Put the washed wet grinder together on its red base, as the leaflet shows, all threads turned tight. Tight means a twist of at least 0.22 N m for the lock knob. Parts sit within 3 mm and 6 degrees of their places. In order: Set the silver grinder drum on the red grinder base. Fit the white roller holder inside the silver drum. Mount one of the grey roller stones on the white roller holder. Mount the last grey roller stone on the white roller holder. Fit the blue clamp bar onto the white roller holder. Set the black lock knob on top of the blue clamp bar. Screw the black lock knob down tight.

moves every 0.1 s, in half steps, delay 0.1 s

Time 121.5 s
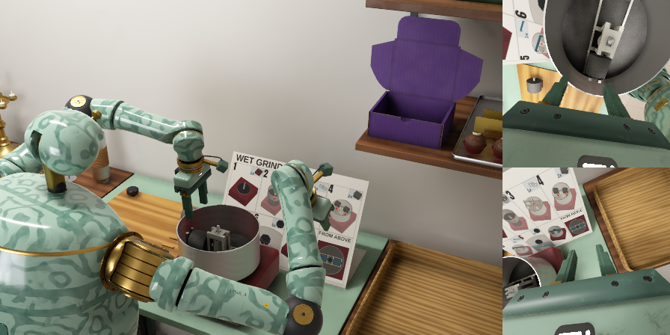C529 R538716562533582547581501442036e522714479 L460730604504600504457506410065e389666619

L472514606523502484500
L473526602524502482500
L474538600521500483500
L476548597520500485500
L476554592517500488500
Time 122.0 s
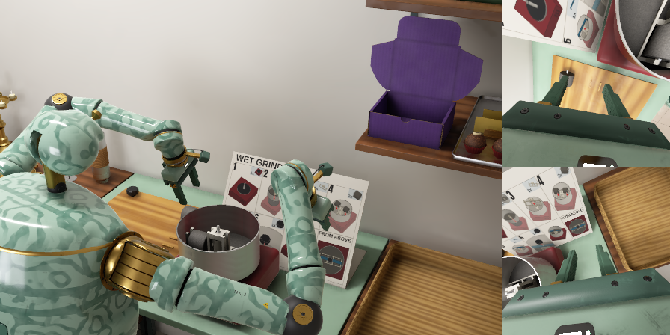C529 R538716562533582547581501442036e522714479 L453737633520595524458530414065e373669628

L474560585510500492500
L474564581
L476566577503500499500
L482564560
L486560540
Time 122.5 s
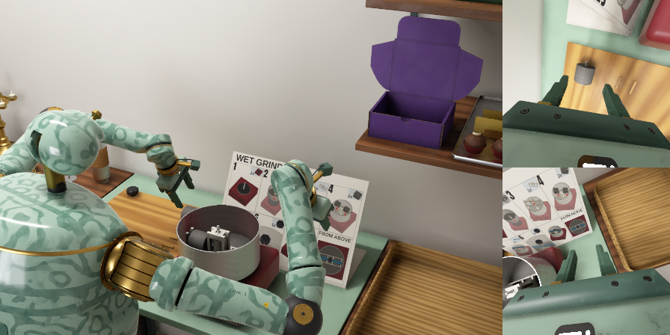C529 R538716562533582547581501442036e522714479 L446755656525592530460538417065e364681634

L491546520
L498528505
L500512500
hold
L498500499
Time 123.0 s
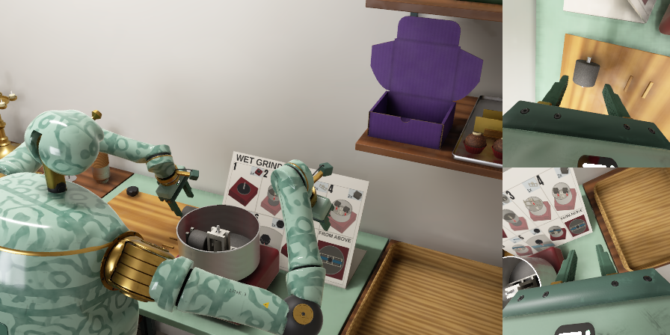C529 R538716562533582547581501442036e522714479 L445764660525592530460538417065e364688635

hold
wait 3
L505510502
L509524509
R500500500 L512536512
L514542513502500501500
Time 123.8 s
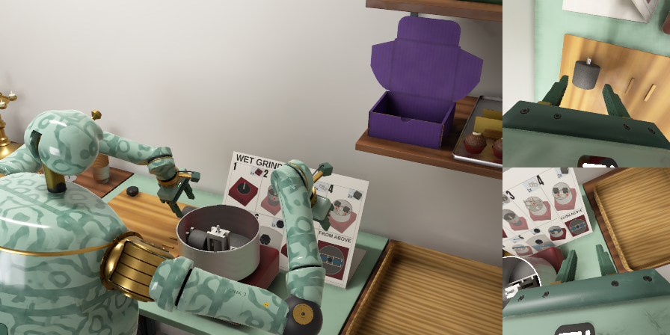C529 R538716562533582547581501442036e522714479 L446767661525592530460538417065e366690635

L512540512
L508532510
L504520506
L501512503
hold
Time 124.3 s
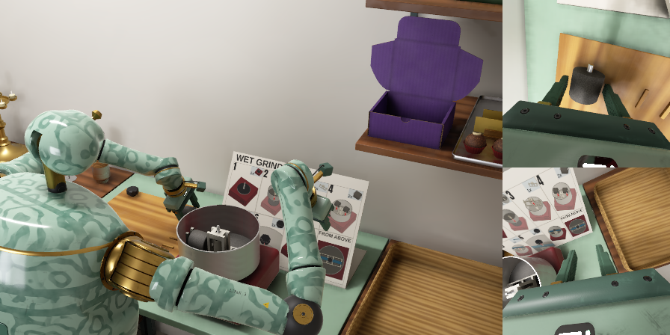C529 R538716563533582547581501442036e522714479 L449777664524592530460538417065e371697633

L502500501
hold
hold
hold
L498498499500500500460
L498498499500500500460
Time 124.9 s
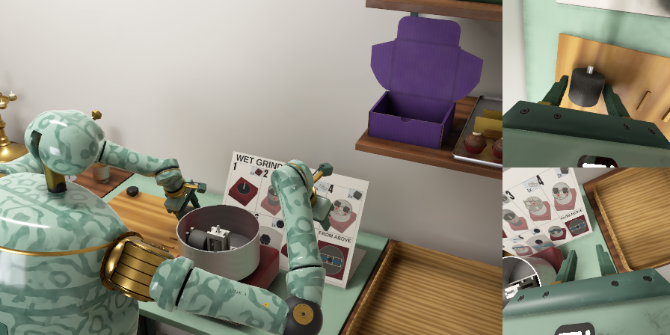C529 R538716563533582547581501442036e522714479 L449778664524592531460538417065e371698633

L498500499500500500460
L498500499500500500490
L498490499500500500490
L500476500500500500490
L502454496
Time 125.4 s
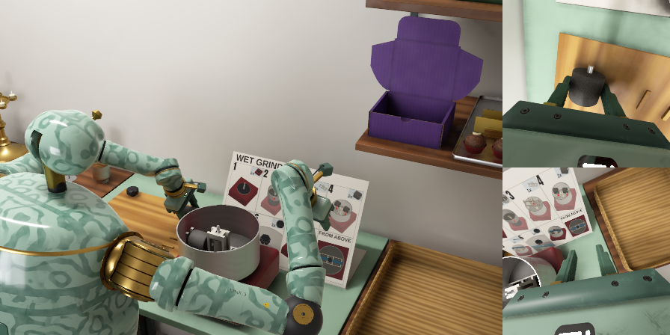C529 R538716563533582547581501442036e522714479 L449777664524592530460538417055e371698633

L505436489
L509418480
L516412465
L524414452
L531418442
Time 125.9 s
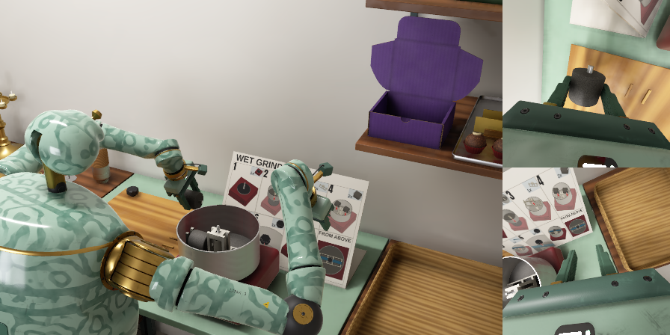C529 R538716563533582547581501442036e522714479 L452758659524592531460538417055e369686633

L533424436
L532426433
L533428432
L534432430
L537440424498500499500
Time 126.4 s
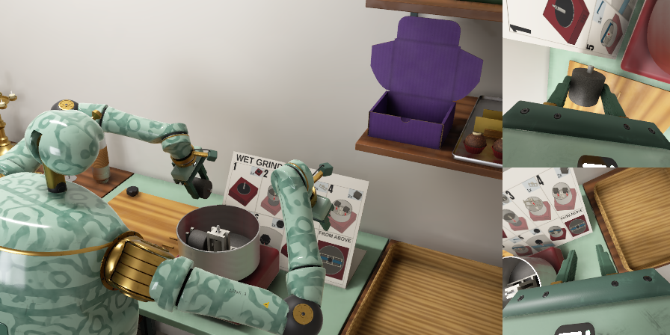C529 R538716563533582547581501442036e522714479 L461738641524592531460538417055e376673629

L540448422497500501500
L540456417494500504500
L541462411486500507500
L540472408481500509500
L540482406478500510500
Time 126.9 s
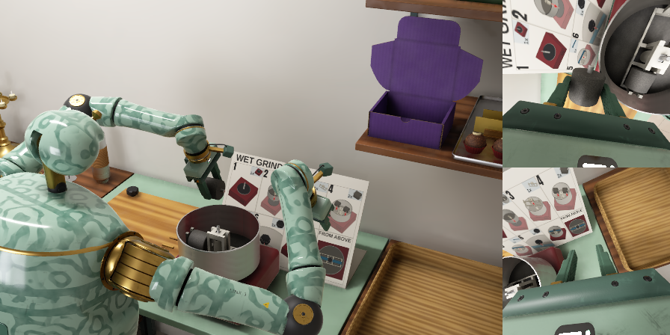C529 R538716563533582547581501442036e522714479 L472726618520595523459530414055e388665619

L541490405478500510500
L541496405478500510500
L539498410478500510500
L534498421481502509500
L527498435486502507500
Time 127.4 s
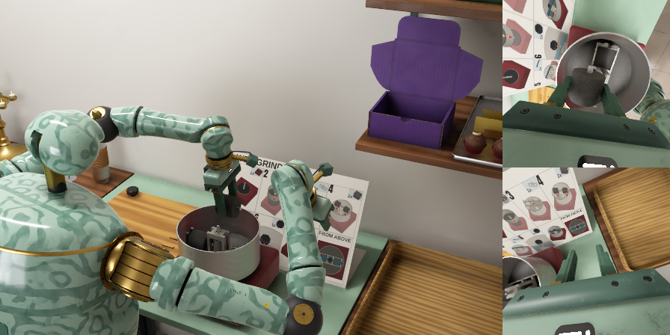C529 R538716562533582547581501442036e522714479 L483724592509600502457506410055e405668605

L522502451492500503500
L515504467496500500500
L506506481
L501504492500500500500
hold
